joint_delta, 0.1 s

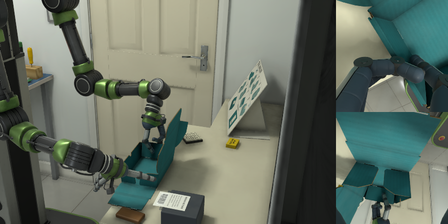R joints 16 2 91 54 -64 148, 544 -193 826, 6 56 -83, -95 -21 -21, 126, tips 0 -103 127, 12 102 129, -12 102 129. L joints -5 12 88 39 -102 60, 565 99 830, 31 -11 -94, -57 -82 -9, 6, tips 0 37 147, 12 22 98, -12 6 137. Torso joints 645. Base. Camera 1027 -1195 1563, -29 88 -39, 95 32 1

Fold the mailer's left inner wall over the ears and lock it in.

R516490532503451399500t500500500i500501499m500501499 L499500500499501500494t500492498i500500499m500507496
